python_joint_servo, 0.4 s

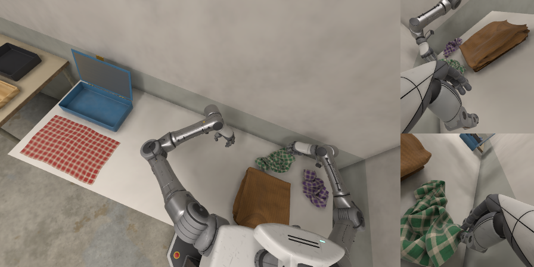R joints 50 46 -39 80 91 -66 -58, 733 -243 908, 18 2 -98, 13 99 5, 0, tips 18 46 132, 24 61 135, 6 60 135, -11 57 132. L joints 42 54 -28 112 96 -83 -37, 571 210 993, 0 0 -100, 3 100 0, 49, tips 13 -18 134, 25 -83 135, 7 -84 135, -11 -84 131. Torso joints 755. Base. Camera 26 292 1982, 48 5 -87, 34 -93 14
right.servo_j([0.869, 0.810, -0.686, 1.395, 1.586, -1.154, -1.009])
right.gripper.move(0.000)
right.move_thumb(0.018, 0.046, 0.132)
right.move_index(0.024, 0.061, 0.135)
right.move_middle(0.006, 0.060, 0.135)
right.move_ring(-0.011, 0.057, 0.132)
left.servo_j([0.731, 0.946, -0.492, 1.961, 1.682, -1.446, -0.652])
left.gripper.move(0.049)
left.move_thumb(0.013, -0.018, 0.134)
left.move_index(0.025, -0.083, 0.135)
left.move_middle(0.007, -0.084, 0.135)
left.move_ring(-0.011, -0.084, 0.131)
torso.move(0.755)
base.move(0.000, 0.000, 0.000)

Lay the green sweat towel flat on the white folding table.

right.servo_j([0.863, 0.852, -0.693, 1.529, 1.540, -1.156, -0.813])
right.move_thumb(0.019, 0.059, 0.127)
right.move_index(0.023, 0.050, 0.131)
right.move_middle(0.006, 0.056, 0.132)
right.move_ring(-0.011, 0.056, 0.132)
left.servo_j([0.732, 0.945, -0.493, 1.960, 1.682, -1.446, -0.652])
left.move_index(0.025, -0.084, 0.135)
left.move_middle(0.007, -0.083, 0.135)
